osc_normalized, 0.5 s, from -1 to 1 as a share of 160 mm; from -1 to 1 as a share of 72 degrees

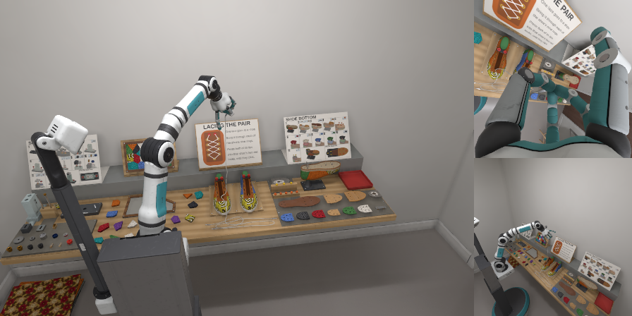R 614 -354 582, 51 -35 -78, -44 -89 11, 1, tips 0 -8 133, 89 -29 145, 7 6 132, -6 6 133, -89 -29 145. Base. Camera -833 -279 1203, 85 -6 -53, -10 -99 -5

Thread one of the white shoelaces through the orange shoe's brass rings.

[0.096, 0.021, -0.487, -0.115, 0.198, 0.323, 1.00, 0.000, 0.000, 0.000, 0.000, 0.000, 0.000, 0.000, 0.000, 0.000, 0.000, 0.000, 0.000, 0.000, 0.000, 0.000, 0.000, 0.000, 0.000]
